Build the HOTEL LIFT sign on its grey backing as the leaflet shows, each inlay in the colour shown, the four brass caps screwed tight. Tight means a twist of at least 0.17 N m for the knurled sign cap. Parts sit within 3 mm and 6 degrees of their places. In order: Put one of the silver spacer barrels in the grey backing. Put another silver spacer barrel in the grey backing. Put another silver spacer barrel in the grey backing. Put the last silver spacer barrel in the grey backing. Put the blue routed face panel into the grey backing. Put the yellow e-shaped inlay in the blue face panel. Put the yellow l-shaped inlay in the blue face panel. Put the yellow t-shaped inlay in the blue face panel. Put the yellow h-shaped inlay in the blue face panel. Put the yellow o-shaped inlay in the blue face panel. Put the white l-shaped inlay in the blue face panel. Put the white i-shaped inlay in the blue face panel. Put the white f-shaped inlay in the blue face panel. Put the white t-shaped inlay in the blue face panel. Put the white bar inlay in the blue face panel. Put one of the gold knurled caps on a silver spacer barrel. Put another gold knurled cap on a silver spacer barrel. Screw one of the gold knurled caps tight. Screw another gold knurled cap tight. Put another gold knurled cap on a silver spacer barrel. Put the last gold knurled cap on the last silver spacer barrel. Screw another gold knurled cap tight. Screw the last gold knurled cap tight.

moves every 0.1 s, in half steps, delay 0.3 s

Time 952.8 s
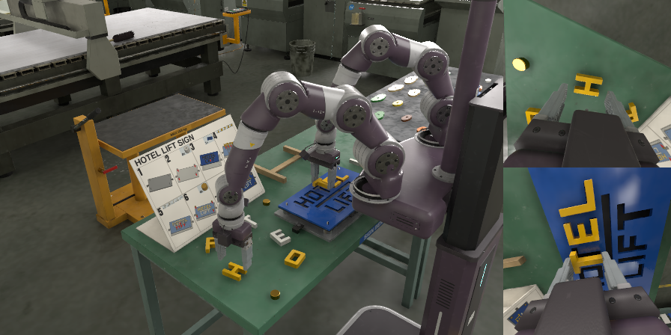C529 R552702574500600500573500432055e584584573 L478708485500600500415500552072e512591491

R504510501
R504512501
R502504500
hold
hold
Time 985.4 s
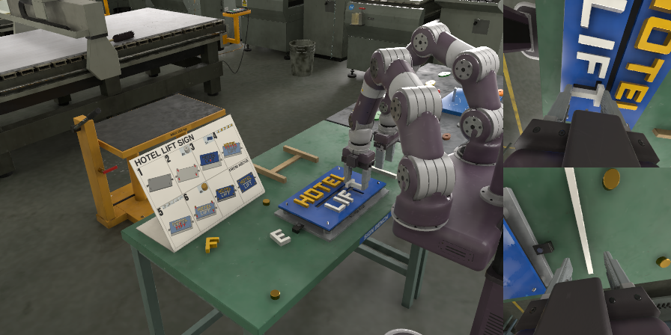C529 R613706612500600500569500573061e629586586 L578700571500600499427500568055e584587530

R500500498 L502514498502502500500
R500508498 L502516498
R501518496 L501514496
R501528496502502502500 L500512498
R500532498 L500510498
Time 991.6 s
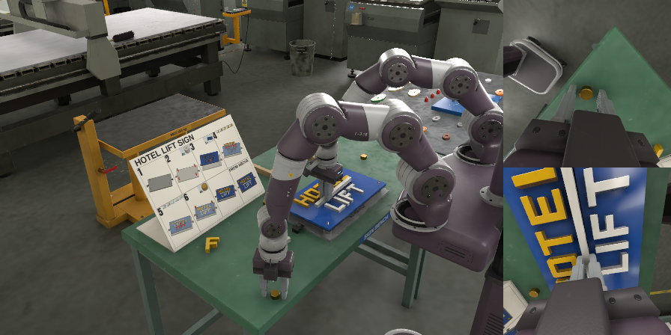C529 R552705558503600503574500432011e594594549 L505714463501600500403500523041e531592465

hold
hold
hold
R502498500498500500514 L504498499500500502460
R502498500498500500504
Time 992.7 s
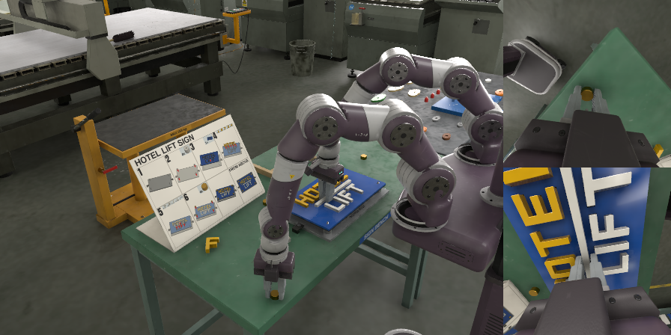C529 R552706558500600500573500432015e595594550 L505714462500600500403500523024e532593465

R521460514500488500500 L505448503498498500500
R552458539500468500500 L508416509
R580468558500450500500 L522416531500492498500
R599484571500438500500 L547442565502482498500
R604496576502434500500 L563470588500476500500
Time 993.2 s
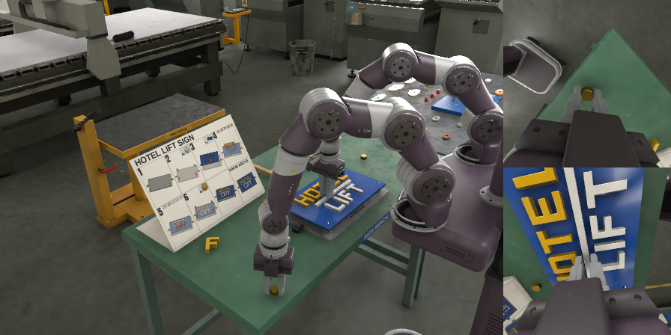C529 R555700560500600500578500437015e600587552 L505706463499600500402499522024e537584466

R604500576502432498500 L569488595500476500500
R606502576502432498500 L569496597502474498500
R606500578502432498500 L569496599502472498500
R606500578502432498500 L571494599502472500500
R606500578502432498500 L573494598504474499500
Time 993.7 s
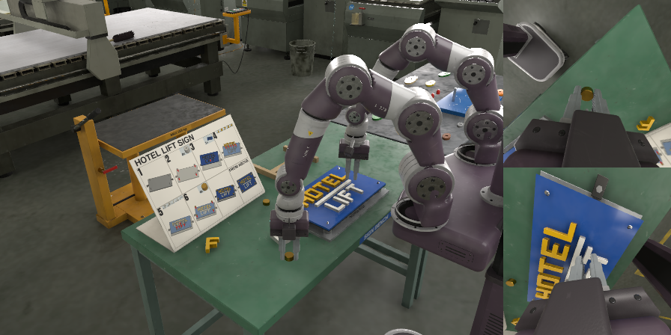C529 R581697580499600499600501492015e615579564 L518695483499600499400499504024e549575480

R608500576504432497500 L571496597504474499500
R606500576504432497500 L569498595502474500500
R604498576502434498500 L563498586502476498500
R606498578502432498500 L554498573504480497500
R606498578504432497500 L541498555504484499500
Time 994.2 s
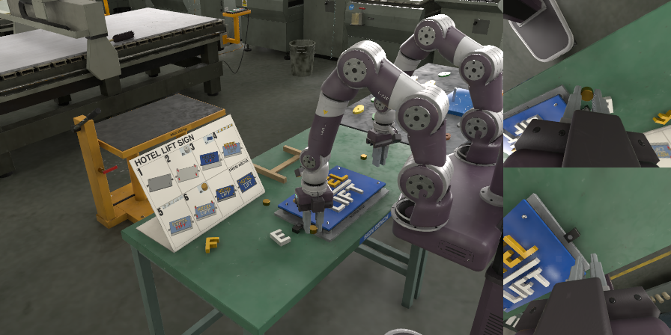C529 R609697601498600499584502554015e631577577 L537695510499600499402499478024e560573496

R605500574504432497500 L527498536502490500500
R603500574504434497500 L513498518
R603498572503434495500 L505498505
R589510563501442496500 L502498500500498500500
R565534545502458498500 L502498498500498500500
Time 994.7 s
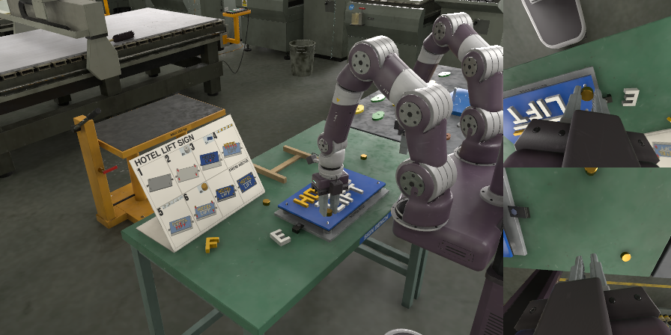C529 R637697622498600499535502594015e648580589 L548694526499600499406499465024e566573504

R537544526504478497500
R516536509504492497500
R502522500
R500508498
hold
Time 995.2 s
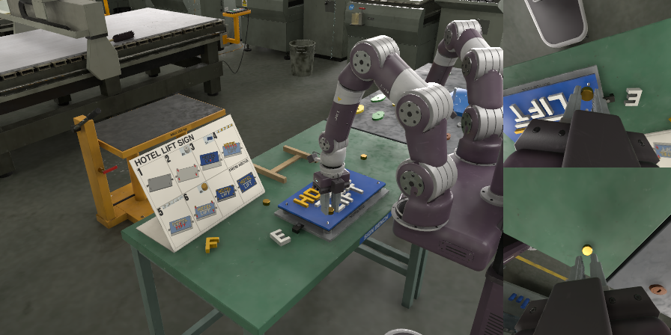C529 R654704635499600499497501600015e656588598 L549694526500600500407500464024e566573504

R502498498500500500500
hold
hold
R500498498
hold
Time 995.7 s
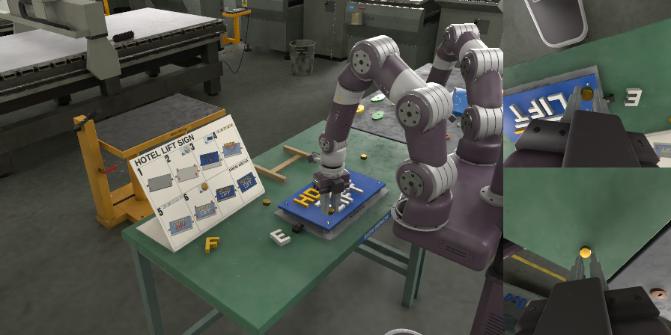C529 R655706635500600500496500600015e656589598 L549694526500600500407500464024e566573504

R497498496 L497500494
hold
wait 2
R499498496500500500526 L498512498
L498528500
R499506496 L496534501
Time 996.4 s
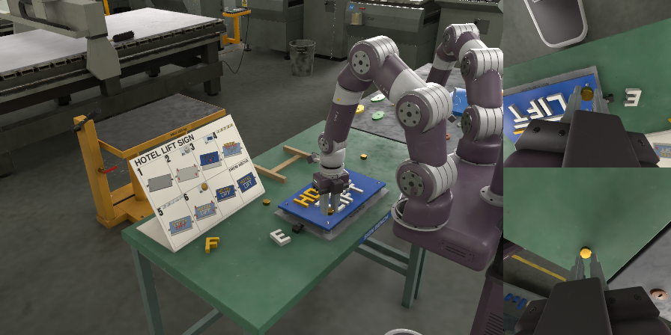C529 R654706635500600500496500600015e656589598 L548694526500600500407500464024e566574504

R499518494 L498532498502500500500
R499530494 L500524498
R497534494502500500500 L500514498
R499528494
R499516496 L498502498
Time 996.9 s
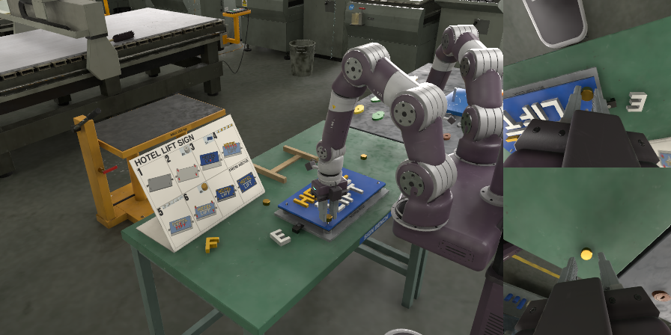C529 R654709634500600499496501600041e656592600 L548702526500600500407500464024e562580508

R500506498
hold
hold
R500498498
R500498498500500500460
